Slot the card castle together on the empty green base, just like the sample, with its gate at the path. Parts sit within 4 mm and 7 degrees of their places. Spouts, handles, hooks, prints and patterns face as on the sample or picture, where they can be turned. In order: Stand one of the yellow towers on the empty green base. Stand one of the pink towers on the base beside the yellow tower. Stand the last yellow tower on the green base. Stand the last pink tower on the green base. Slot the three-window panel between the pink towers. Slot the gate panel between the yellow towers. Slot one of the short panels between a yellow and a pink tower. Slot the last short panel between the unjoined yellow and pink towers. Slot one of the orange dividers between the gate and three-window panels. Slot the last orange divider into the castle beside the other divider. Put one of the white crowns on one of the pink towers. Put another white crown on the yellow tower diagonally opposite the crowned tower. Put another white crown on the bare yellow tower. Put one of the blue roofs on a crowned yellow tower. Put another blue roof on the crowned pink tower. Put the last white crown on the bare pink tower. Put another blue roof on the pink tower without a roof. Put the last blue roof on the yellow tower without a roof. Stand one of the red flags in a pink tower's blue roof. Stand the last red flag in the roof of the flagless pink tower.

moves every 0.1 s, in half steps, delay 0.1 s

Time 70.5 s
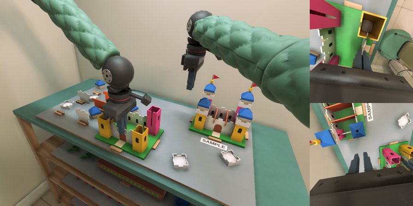C530 R537562391500600500456500410014e550512264 L476591357501600500456501410002e383465404

Le542462491
Le554444488
Le559442483
Le561446478
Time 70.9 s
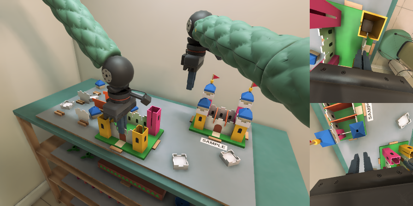C530 R537562391500600500456500410014e550512264 L476591357500600500456501410002e390456403

Le560448475
Le563452470
Le562454467
Le557464467
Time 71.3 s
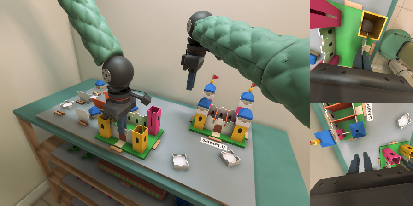C530 R537562391500600500456500410014e550511264 L476591357501600500456500410002e402441398

Le534486479
hold
hold
hold
